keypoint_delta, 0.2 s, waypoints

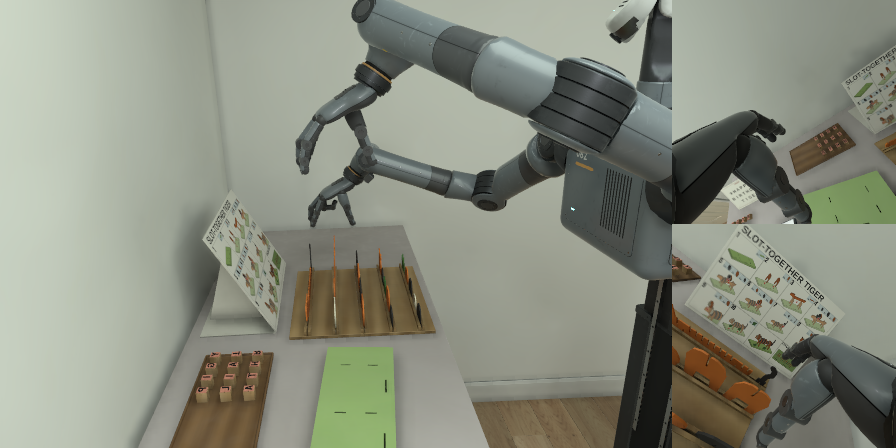R -33 521 1462, -4 100 0, -100 -4 -1, 96, tips 17 -12 122, 29 105 124, 6 106 125, -13 40 67. L -6 208 897, 0 100 0, 99 0 11, 96, tips 17 13 122, 29 -106 123, 6 -107 125, -18 -107 121. Base. Camera 701, -2 34 94, 100 4 0

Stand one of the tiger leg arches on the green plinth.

R500512499483500500519501500t500514502i499489501m500488500r500500500 L500500500 B500500500
